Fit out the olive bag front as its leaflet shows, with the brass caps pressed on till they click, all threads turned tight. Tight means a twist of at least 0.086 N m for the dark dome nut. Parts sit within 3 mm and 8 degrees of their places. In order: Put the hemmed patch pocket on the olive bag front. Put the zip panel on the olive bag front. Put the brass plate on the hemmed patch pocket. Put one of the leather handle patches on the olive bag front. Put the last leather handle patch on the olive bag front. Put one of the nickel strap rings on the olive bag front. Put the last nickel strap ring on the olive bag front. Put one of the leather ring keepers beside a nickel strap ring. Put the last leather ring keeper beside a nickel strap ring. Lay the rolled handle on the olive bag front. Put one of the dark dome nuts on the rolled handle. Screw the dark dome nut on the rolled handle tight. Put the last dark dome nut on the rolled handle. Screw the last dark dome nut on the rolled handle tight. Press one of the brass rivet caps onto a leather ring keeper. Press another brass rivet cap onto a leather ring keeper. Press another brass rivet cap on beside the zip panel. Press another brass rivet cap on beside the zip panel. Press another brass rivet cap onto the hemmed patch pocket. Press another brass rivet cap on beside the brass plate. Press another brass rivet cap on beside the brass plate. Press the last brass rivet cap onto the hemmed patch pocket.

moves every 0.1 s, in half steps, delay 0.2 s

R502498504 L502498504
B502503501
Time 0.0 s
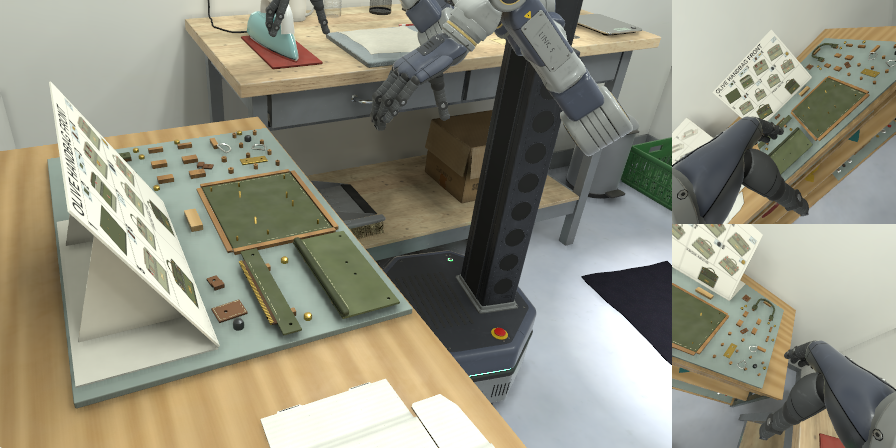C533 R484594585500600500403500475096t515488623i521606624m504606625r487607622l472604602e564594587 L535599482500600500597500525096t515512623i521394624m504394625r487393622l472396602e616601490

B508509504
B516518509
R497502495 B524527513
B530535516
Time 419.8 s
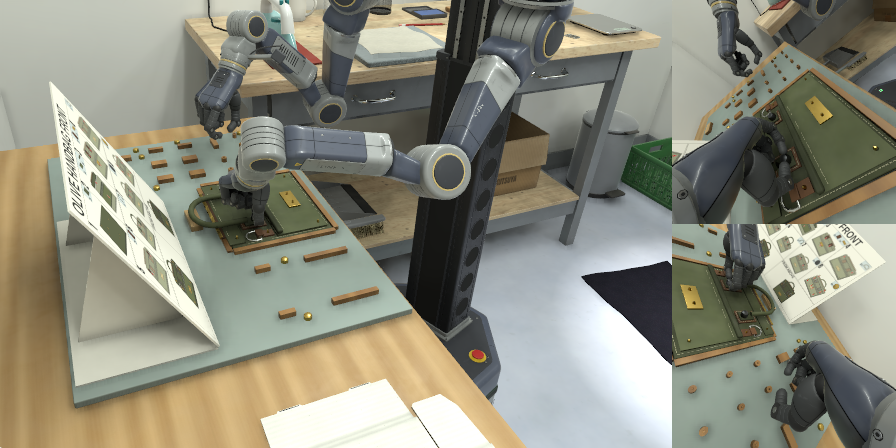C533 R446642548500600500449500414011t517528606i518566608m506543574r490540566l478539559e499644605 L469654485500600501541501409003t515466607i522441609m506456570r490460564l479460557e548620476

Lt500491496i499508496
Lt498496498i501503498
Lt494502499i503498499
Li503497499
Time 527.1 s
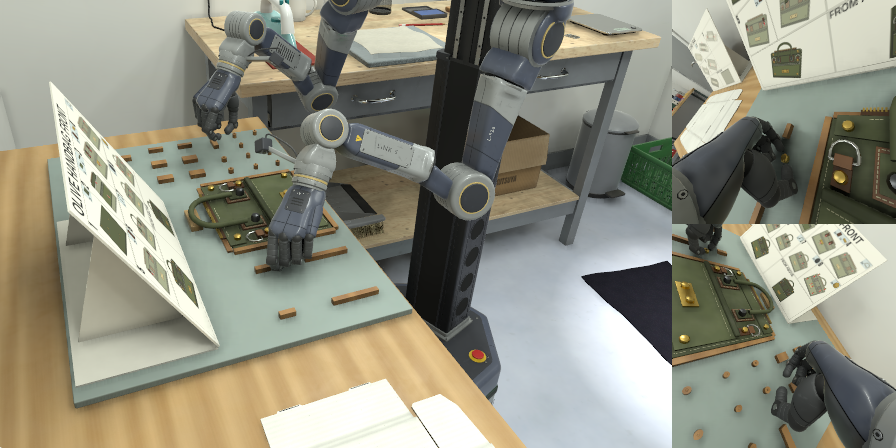C533 R444643547500600501449500414007t518531607i518562608m507544574r490540566l479539560e493640617 L485658457499600497535503593011t518472607i518434608m507456574r491460566l479461560e566641496

hold
hold
Li501506500
Li501506500
Lt500499500i501506500
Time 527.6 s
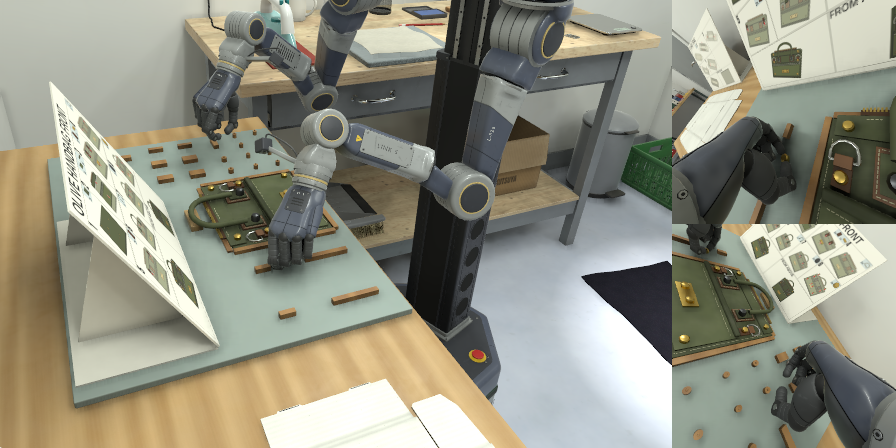C533 R444643547500600501449500414007t518531607i518562608m507544574r490540566l479539560e493640617 L485658457499600497535503593004t518467607i518440608m507456574r491460566l479461560e566641496

Lt500500499i500502498
L503500501t501493496i501506495m500500498r500500498l500500498
Lt501488493i502510492m500500497r500500497l501500497
Lt501487493i502511493m500500497
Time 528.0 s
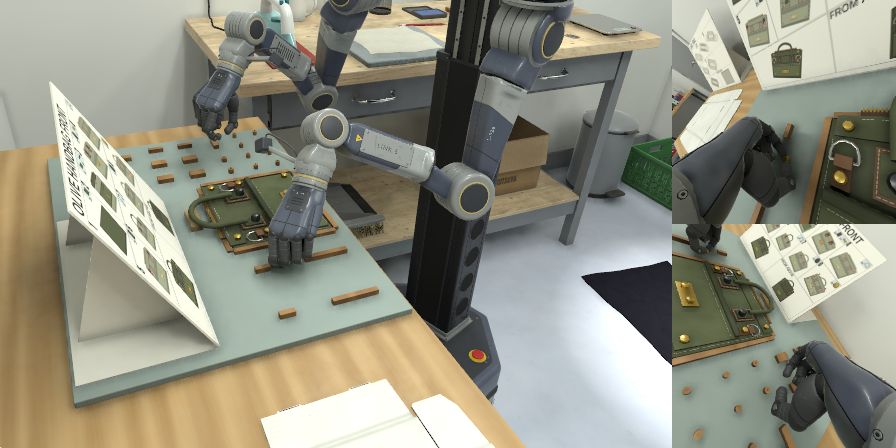C533 R444643547500600501449500414007t518531607i518562608m507544574r490540566l479539560e493640617 L485658457499600497535503593002t518468607i519444608m507456574r491460566l479461560e566641496

Lt502486493i503513492m500500497r499500497l501499497
Li503514492m500500497r499500497
Lm500500497l500500498
Lm500500497r500500497l500500498
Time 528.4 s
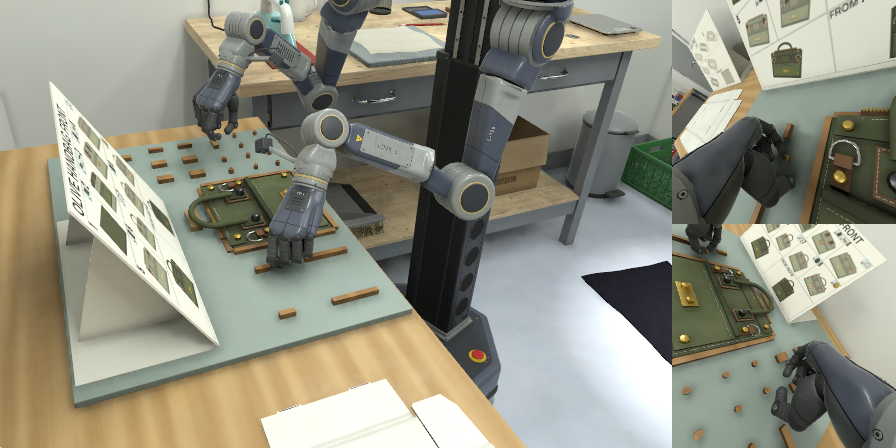C533 R444643547500600501449500414007t518531607i518562608m507544574r490540566l479539560e493640617 L485658457499600497535503593001t518466606i519443608m507456570r490460562l479460556e566641496

hold
L503498501m500500497r500499497l500499498
L503494501
L501486502t501486492m500500497r500499498l500499498
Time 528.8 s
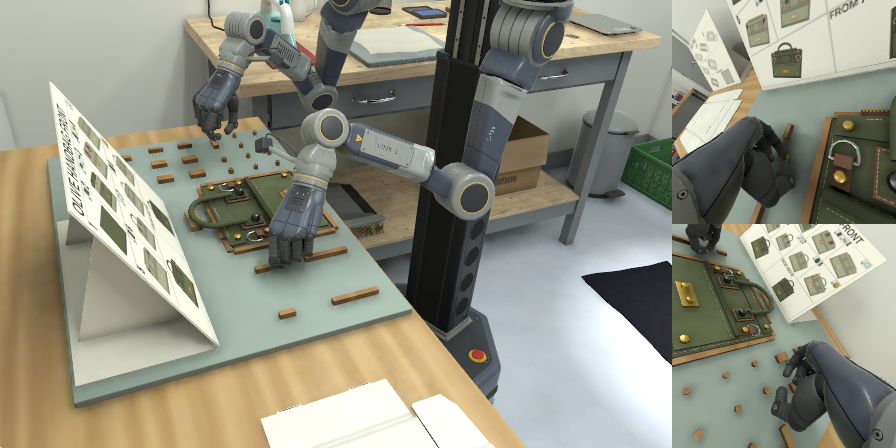C533 R444643547500600501449500414007t518531607i518562608m507544574r490540566l479539560e493640617 L485658457499600497535503593001t518466606i518444608m507456567r490460559l479460554e566641496

R503498501 L501478502
L508478512500506500500
L518480529500516500500m500499499r500499499l500499499
L528486551502528499500
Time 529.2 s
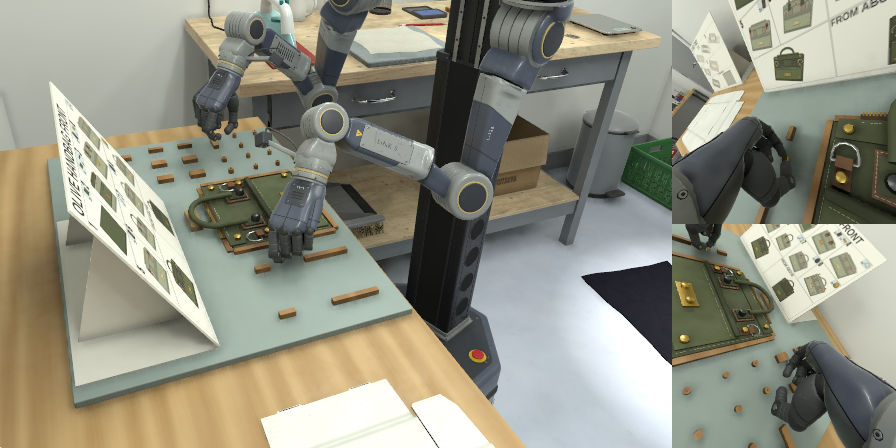C533 R444643547500600501449501414007t518531607i518562608m507544574r490540566l479539560e493640617 L485655458499600497535503593001t518466606i518444608m507456564r490459557l478459552e565641496

L538494573504540498500
L543498584503546497500
L542498586501546497500
L535500572502538499500
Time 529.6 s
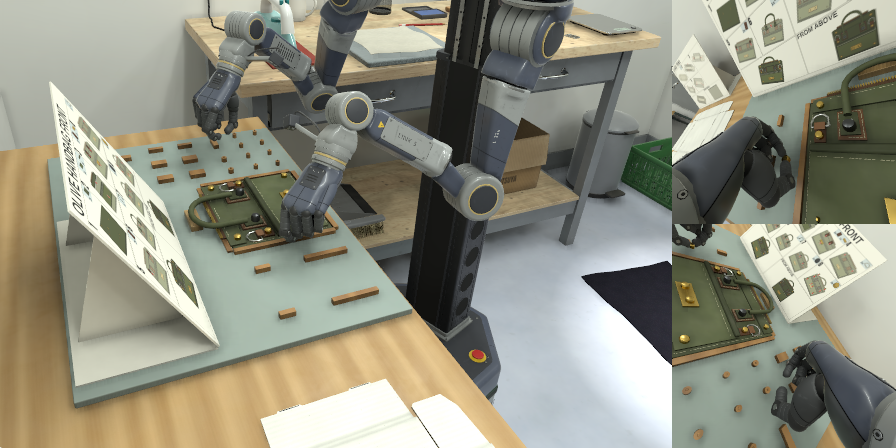C533 R444643547500600501449501414007t518531607i518562608m507544574r490540566l479539560e493640617 L492653471499600499558502582002t518466606i518444608m507455563r490458556l478458551e572644500

L525500550504526498500
L515500528502516499500
hold
L503500501
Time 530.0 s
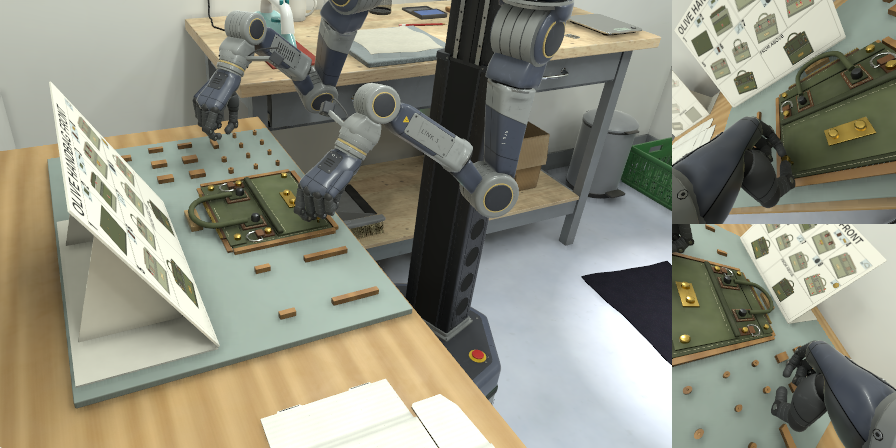C533 R445643547500600501449500414007t518531607i518562608m507544574r490540566l479539560e493640617 L498652485500600500577500564002t518466606i518444608m507455563r490458556l478458551e582646508

hold
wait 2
L502502499
L499504498
L501508497
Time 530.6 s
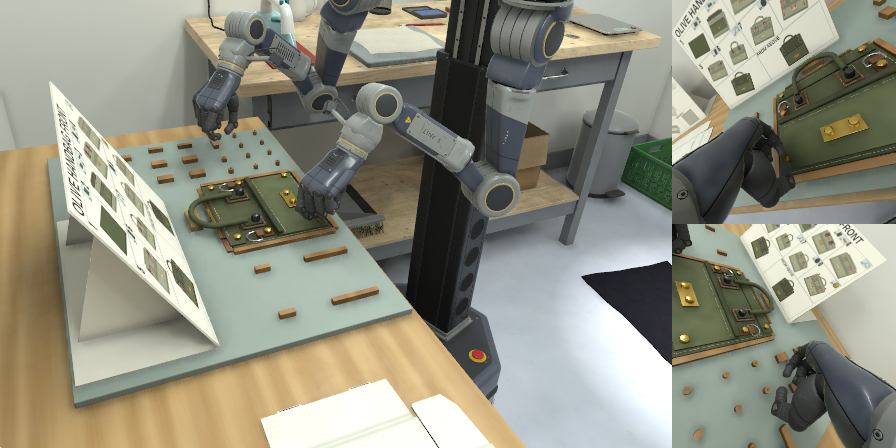C533 R444643547500600501449501414007t518531607i518562608m507544574r490540566l479539560e493640617 L499653486500600500578500563002t518466606i518444608m507455563r490458556l478458551e583647509

L502510499
L503510501
L503508501
L503510501
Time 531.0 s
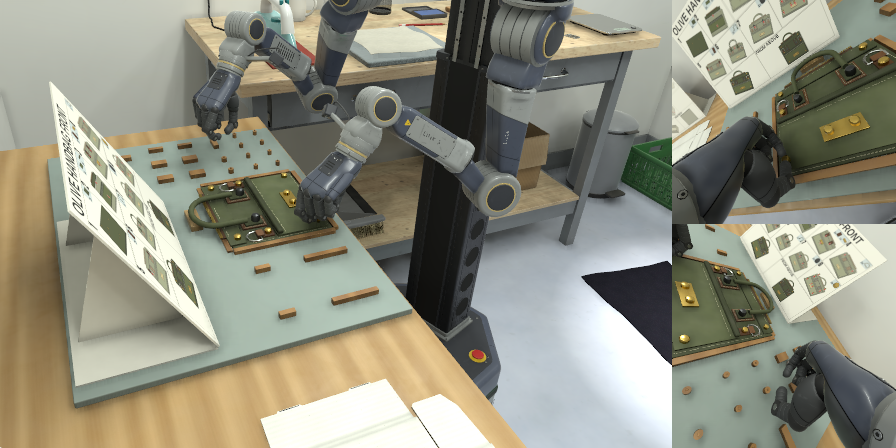C533 R444643547500600501449501414007t518531607i518562608m507544574r490540566l479539560e493640617 L498654485500600500578500563002t518466606i518444608m507455563r490458556l478458551e583647510

L503510501
L503512501
L503512501
hold
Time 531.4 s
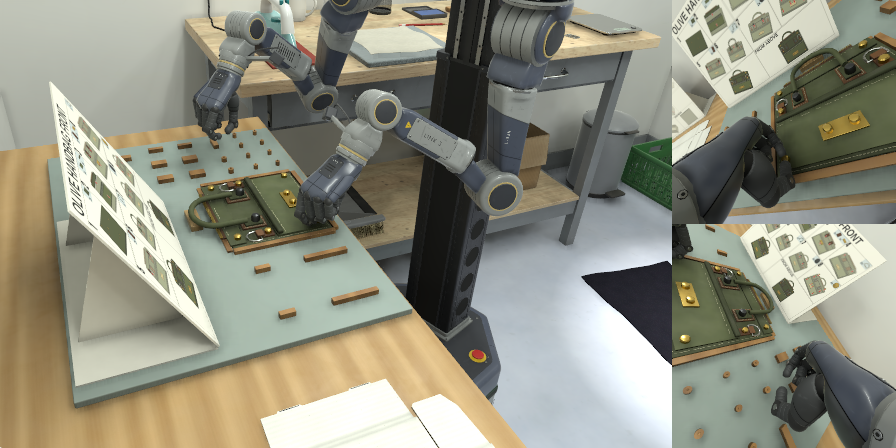C533 R445643547500600501449500414007t518531607i518562608m507544574r490540566l479539560e493640617 L498655485499600500577501563002t518466606i518444608m507455563r490458556l478458551e584647511

hold
L502500499500500500500
hold
hold
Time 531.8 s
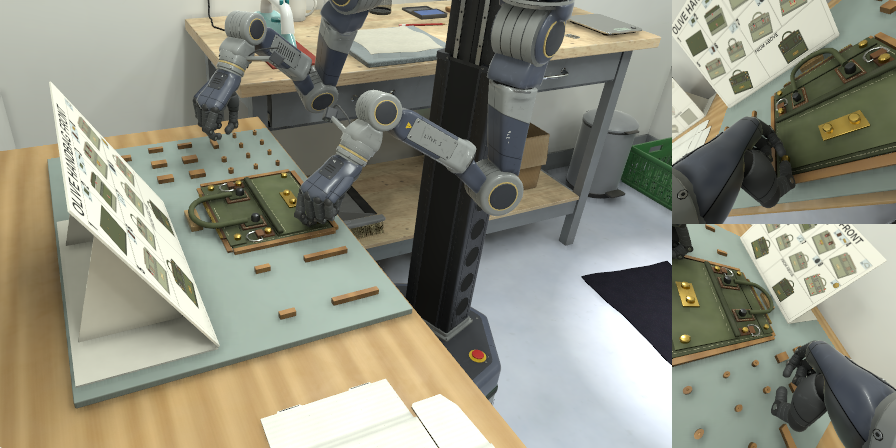C533 R445643547500600501449500414007t518531607i518562608m507544574r490540566l479539560e493640617 L498656485499600500577501563002t518466606i518443608m507455563r490458556l478458551e584647511

hold
L503498501
hold
hold
hold
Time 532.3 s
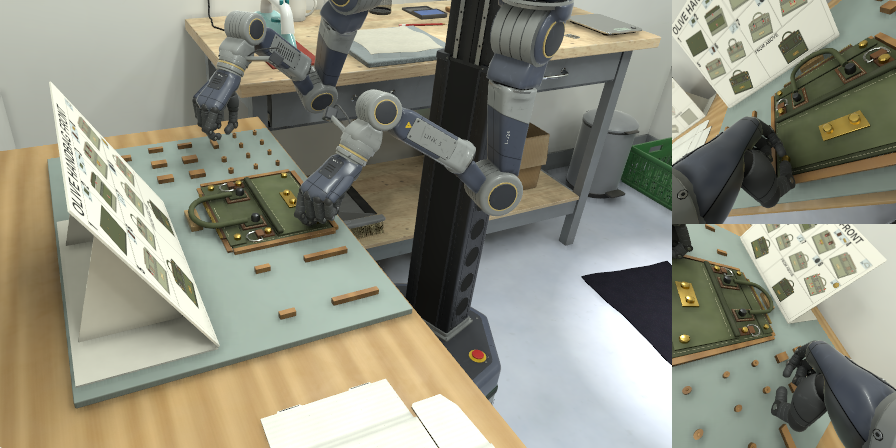C533 R444643547500600501449501414007t518531607i518562608m507544574r490540566l479539560e493640617 L498655485499600499577501563002t518466606i518444608m507455563r490458556l478458551e584647511

Lt501490495i502510495r500499499
Lt500497499i500503499r500499500
Lt500501500i500499500r500501500
Lt500503500i500498499r500501500
Lt500504500i499496500
Lt500504500
Lt500501500i499496500m500501502r500500502l500501501
Lt500499500m500501506r500499504l500502504
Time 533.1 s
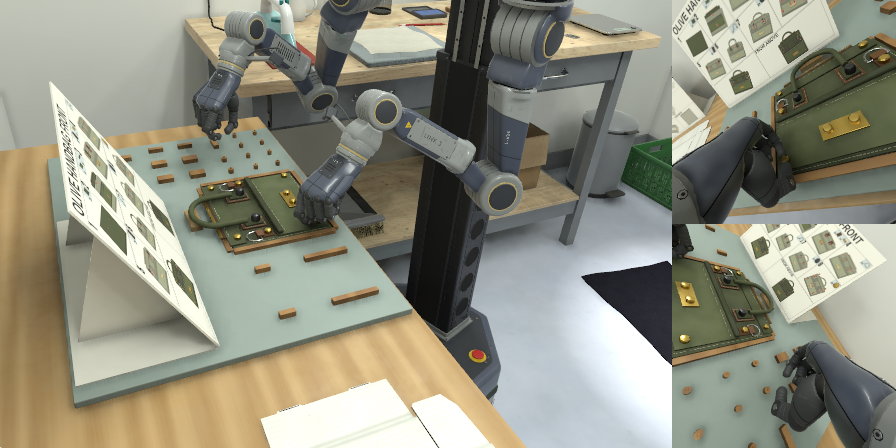C533 R444643547500600501449500414007t518531607i518562608m507544574r490540566l479539560e493640617 L498655485499600499577501563005t518469606i518442608m507455563r490458556l478458551e584647511

Lt500498500m500502507r500501505l501503504
Lm500501507l501501505
Lm500500506r500503504
Lr500502503l500500503
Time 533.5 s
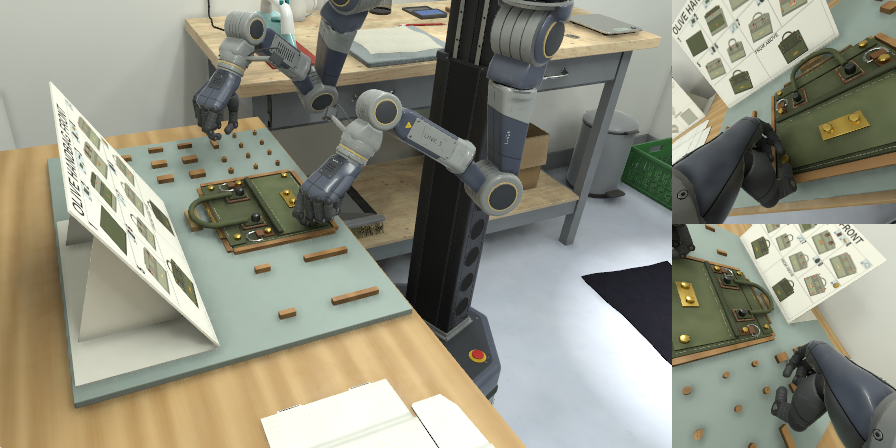C533 R444643547500600501449500414007t518531607i518562608m507544574r490540566l479539560e493640617 L498655485499600500577501563007t518469607i518438608m507457568r490458560l478460554e584647511

Lr500501503l500501502
Ll500500502
L502502499
L502500499501500497500r500499501l501500501
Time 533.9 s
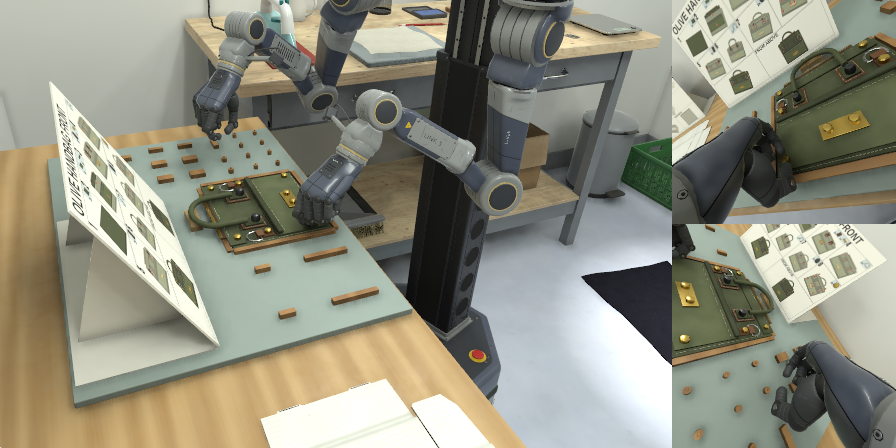C533 R444643547500600501449501414007t518531607i518562608m507544574r490540566l479539560e493640617 L498655485499600500577501563006t518469607i518437608m507457574r490461564l478461558e584647511

L505488497r500499501
L513474490500502500500
L531472472500504500500
L552476451500506500500
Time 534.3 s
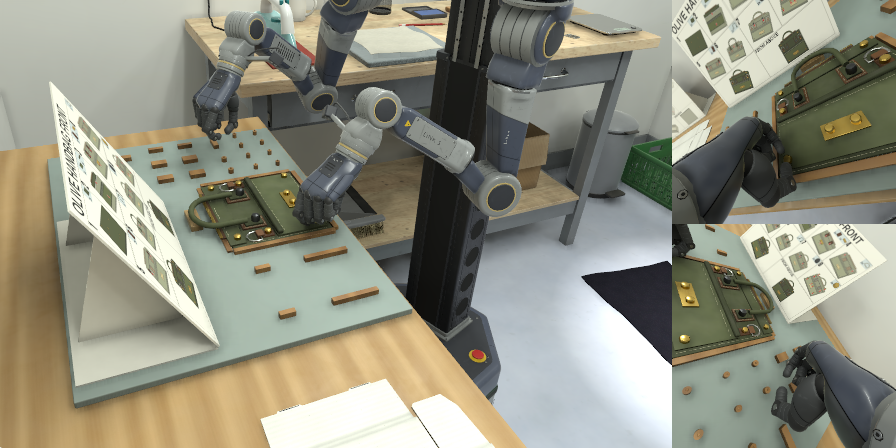C533 R444643547500600501449501414007t518531607i518562608m507544574r490540566l479539560e493640617 L499654484500600500578500563006t518469607i518437608m507457574r490460565l479461559e583647510

L571478434500508500500
L583480422502510499500
L587482416502512499500
L585482417499512498500
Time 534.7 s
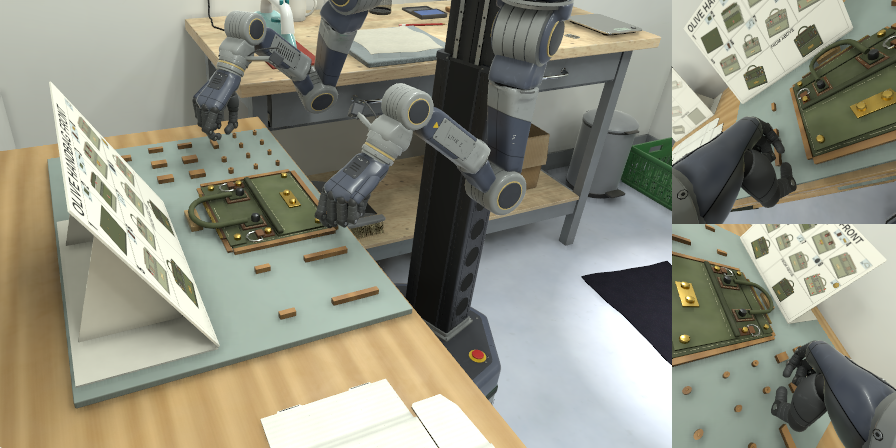C533 R444643547500600501449500414007t518531607i518562608m507544574r490540566l479539560e493640617 L509649475500600500580500560006t518469607i518437608m507457574r490460566l479461559e586647512

L584482419499510498500
L578484426500510500500
L562486443500508500500
L541490461499506498500
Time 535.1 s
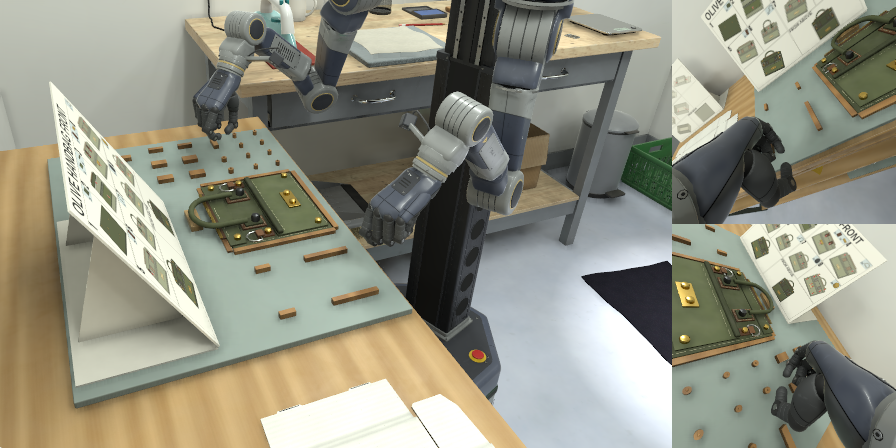C533 R444643547500600501449500414007t518531607i518562608m507544574r490540566l479539560e493640617 L530645454500600501585499552006t518469607i518437608m507457574r490460566l479461559e585647510

L520494482
hold
hold
hold
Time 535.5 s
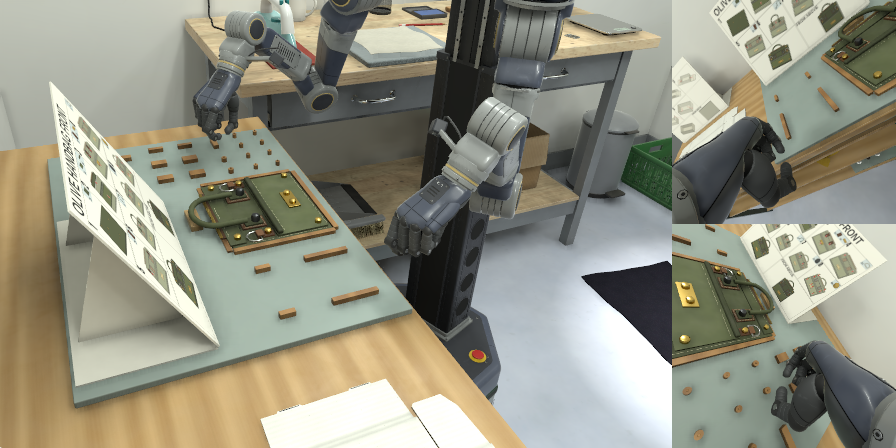C533 R445643547500600501449501414007t518531607i518562608m507544574r490540566l479539560e493640617 L538643447501600500587499548006t518469607i518437608m507457574r490460566l479461559e584646505

hold
hold
hold
hold
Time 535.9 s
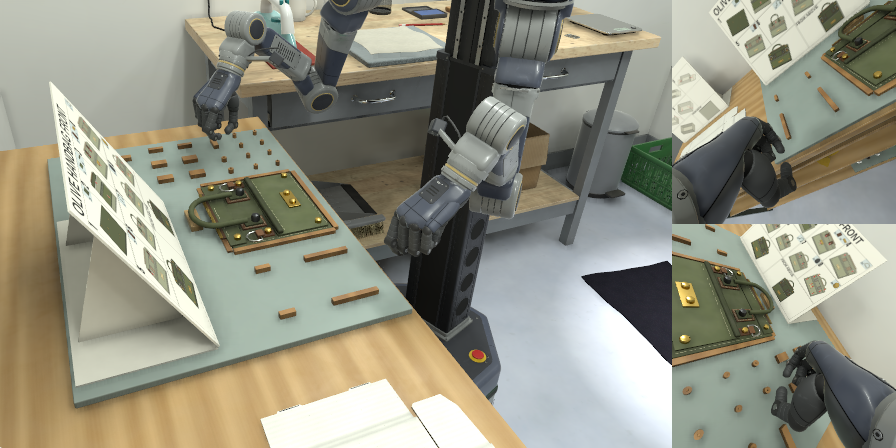C533 R445643547500600501449501414007t518531607i518562608m507544574r490540566l479539560e493640617 L538643447501600500587499549006t518469607i518437608m507457574r490460566l479461559e584646505

hold
hold
hold
hold
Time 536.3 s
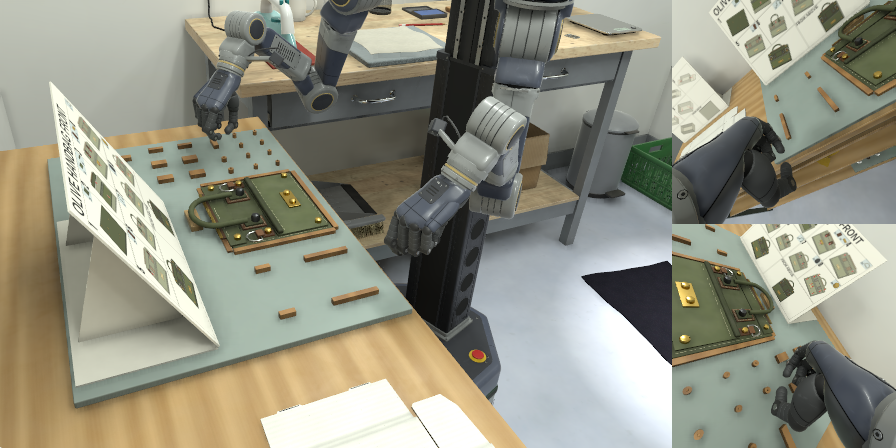C533 R445643547500600501449501414007t518531607i518562608m507544574r490540566l479539560e493640617 L537643447501600500587499549006t518469607i518437608m507457574r490460566l479461559e584646505

done
